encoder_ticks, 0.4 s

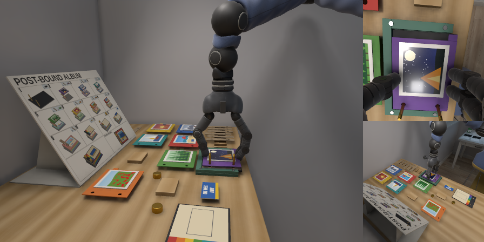R joints 125 50 -129 131 -69 10 -36, 571 -292 40, -2 0 -100, -93 -36 2, 75, tips 0 -49 176, 15 49 178, -15 49 178. Torso joints 595. Base. Camera 347 365 295, 46 -85 -23, -88 -48 -1
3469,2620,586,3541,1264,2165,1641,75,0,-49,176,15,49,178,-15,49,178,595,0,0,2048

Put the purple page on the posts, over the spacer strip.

3470,2620,586,3541,1264,2165,1641,80,0,-52,177,15,52,178,-15,52,178,595,0,0,2048
